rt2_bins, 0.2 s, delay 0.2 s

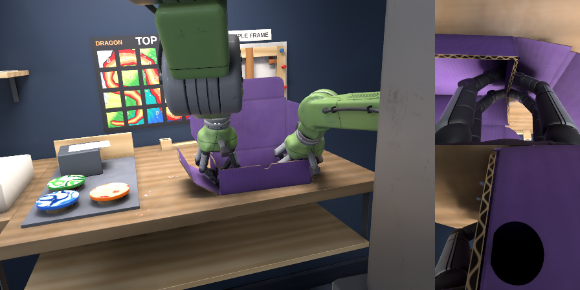R 595 -122 18, 71 -7 -70, 5 100 -5, 6, tips 18 -8 125, 18 14 125, -18 14 128, -18 -7 128. L 562 103 22, 27 1 -96, -1 100 1, 0, tips 18 5 145, 18 -9 140, -18 -6 138, -18 7 139. Base. Camera -223 229 320, 95 -16 -26, -18 -98 -6

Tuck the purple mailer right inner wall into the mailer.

0 128 128 128 128 128 128 255 128 125 130 128 133 131 128 135 134 128 119 136 128 128 128 128 128 128 255 128 128 128 128 128 128 128 128 128 128 128 128 128 128 128
